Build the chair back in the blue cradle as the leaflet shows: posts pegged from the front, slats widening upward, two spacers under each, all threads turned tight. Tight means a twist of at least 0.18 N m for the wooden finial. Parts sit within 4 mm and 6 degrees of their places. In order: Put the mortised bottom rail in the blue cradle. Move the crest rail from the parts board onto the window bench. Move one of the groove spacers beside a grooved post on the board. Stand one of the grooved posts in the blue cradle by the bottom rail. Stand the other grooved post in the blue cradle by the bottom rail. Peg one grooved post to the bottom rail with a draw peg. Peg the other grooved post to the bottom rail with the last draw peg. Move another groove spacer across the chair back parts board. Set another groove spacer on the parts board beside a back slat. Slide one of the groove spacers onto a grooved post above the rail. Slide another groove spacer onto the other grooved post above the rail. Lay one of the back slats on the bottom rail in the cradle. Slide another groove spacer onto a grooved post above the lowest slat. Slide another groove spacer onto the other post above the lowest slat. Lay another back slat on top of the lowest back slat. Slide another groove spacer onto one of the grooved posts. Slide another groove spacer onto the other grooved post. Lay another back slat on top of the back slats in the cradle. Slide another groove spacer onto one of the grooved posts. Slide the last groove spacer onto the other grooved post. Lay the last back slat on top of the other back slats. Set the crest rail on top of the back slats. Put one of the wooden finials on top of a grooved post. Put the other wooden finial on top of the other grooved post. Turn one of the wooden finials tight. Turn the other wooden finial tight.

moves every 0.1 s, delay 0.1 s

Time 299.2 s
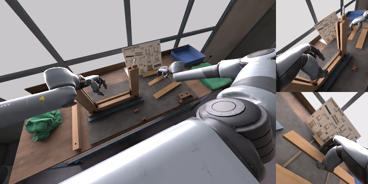C555 R550647392508599509443497582030t517523623i526570625m506570624r487542557e602548309 L448605325528596493497494400018t517478623i526430625m506456575r487459567e376542234 E476555

R485451483503486492500 L474474474499521500500
R485451484502486492500 L474474474499521500500
R485450483502486492500 L473474473499522500500
R485449483502486492500 L472473472499523500500
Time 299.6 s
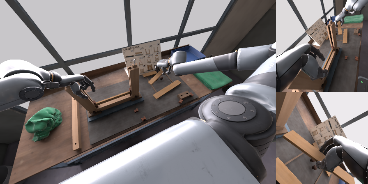C555 R543626385517597518427500568030t517523623i526570625m506570624r487542557e605534302 L436594313524596484467493406018t517478623i526430625m506456575r487459567e375531218 E476555

R484449483502485492500 L472471470499523499500
R484449483502484492500 L472470470499523499500
R484449483502484492500 L474471473499522499500
R484449484502484492500 L479476479499518499500
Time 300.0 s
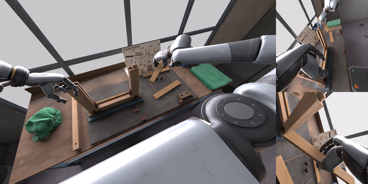C555 R537604378523594527414507551030t517523623i526570625m506570624r487542557e608527295 L424582300518596477438493422018t517478623i526430625m506456575r487459567e377527208 E476555

R483449484502484492500 L485483485499513500500
R482449484502483491500 L492491492499507500500
R481450483503482491500
R480451483503481491500
